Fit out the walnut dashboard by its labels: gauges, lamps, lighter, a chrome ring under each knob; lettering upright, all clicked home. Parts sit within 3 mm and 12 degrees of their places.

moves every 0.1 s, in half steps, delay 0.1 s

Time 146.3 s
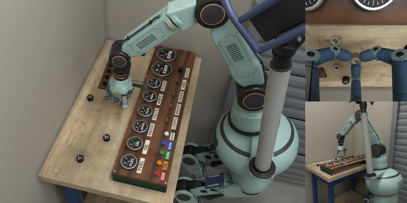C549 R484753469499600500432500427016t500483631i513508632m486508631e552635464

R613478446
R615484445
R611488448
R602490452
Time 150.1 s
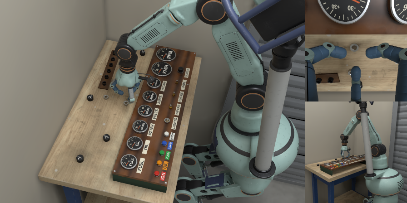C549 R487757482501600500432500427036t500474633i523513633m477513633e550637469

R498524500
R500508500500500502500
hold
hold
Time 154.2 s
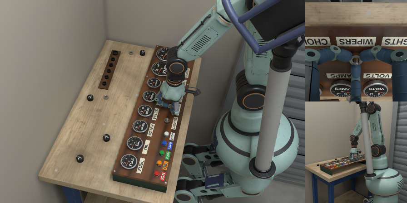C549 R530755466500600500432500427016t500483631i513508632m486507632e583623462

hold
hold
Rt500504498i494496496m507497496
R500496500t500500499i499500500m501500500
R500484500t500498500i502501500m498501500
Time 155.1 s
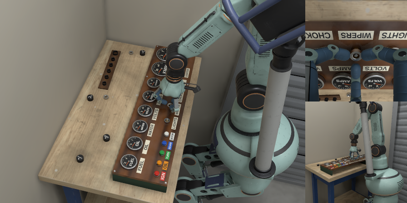C549 R528750467500600500432500427024t500479632i517510632m482510632e587622461

R400496537500506500500t500499500m498502500
R388508540
R384514541500504500500
R388516540500504502500
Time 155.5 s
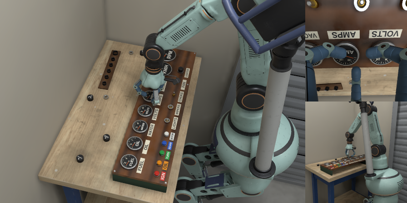C549 R507748474500600500430500429037t500474632i523513632m477513632e571626464

R388518540502506502500i500500501
R386522540
R390528539500504502500
R402538537
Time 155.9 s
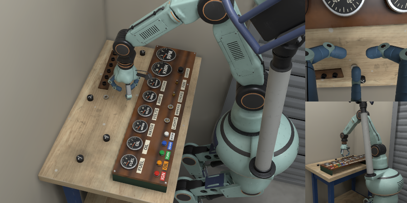C549 R483752483501600500428501431037t500474632i523514633m477513632e550637469

R417546531501504504500
R447542518
R475534508
R492520502
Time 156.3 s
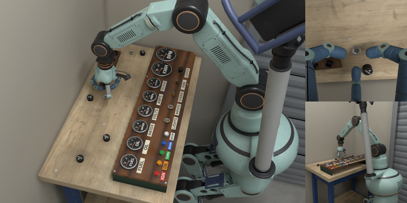C549 R465761490500600500426500433037t500474632i523514633m477513632e535649473

hold
R500500498500500500500
R500500500
hold
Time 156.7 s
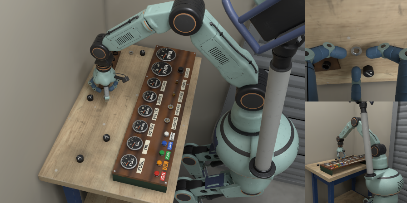C549 R464763490500600500426500433037t500474632i523514633m477513632e534651473

hold
hold
R502516498t500505501i495497500m504498501
R502532498
R500534500t500504500m504498500
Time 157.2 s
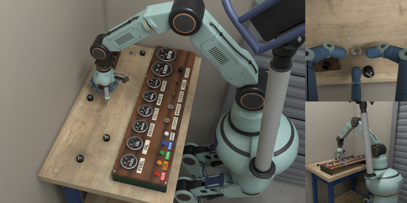C549 R464765490500600500426500433035t500475632i522513633m478513632e533651473

R498524500t500503500i495497500m505497500
R500514500t500503500i495497500
Rt500503500i495497500m504497500
Rt500504500i496497500m504497500
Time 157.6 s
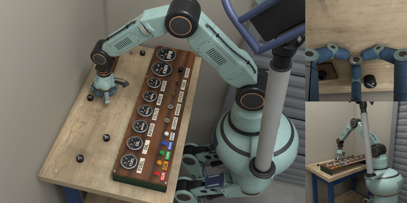C549 R464770490500600500426500433023t500480633i516509633m483510633e531654474

Rt500504500i496497500m504497500
Rt500500499i498499499m502499499
R500500500t500504497i493496495m507496495
R502488502t500507494i488494491m512493491
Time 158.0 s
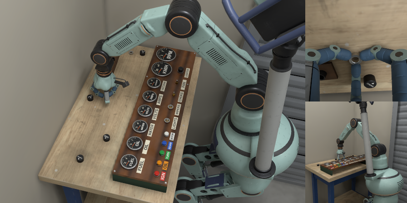C549 R464770490500600500426500433017t500482633i514508633m485509633e531654474

R506470501t500509494i487493490m513493490
R524452497
R546440496
R574440493
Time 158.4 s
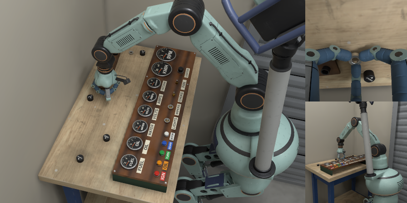C549 R466764490500600500426500433016t500483632i513507632m486508632e535649473

R594448491
R606458490
R613468491
R617474490
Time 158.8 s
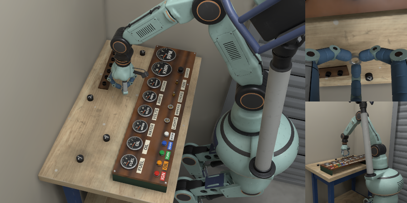C549 R485753488499600500426499433016t500483632i513507632m486508632e552636470

R617476490
R617478490
R617480490
R612486489
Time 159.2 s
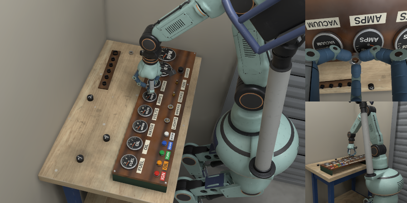C549 R511747486499600500426499433016t500483632i513507632m486508632e573626465

R600492490
R572500494
R542506497
R518506500
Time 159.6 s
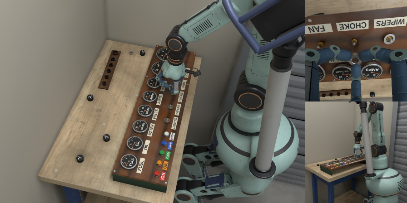C549 R531745483499600500426499433016t500483632i513507632m486508632e590622459

hold
hold
hold
R500512498
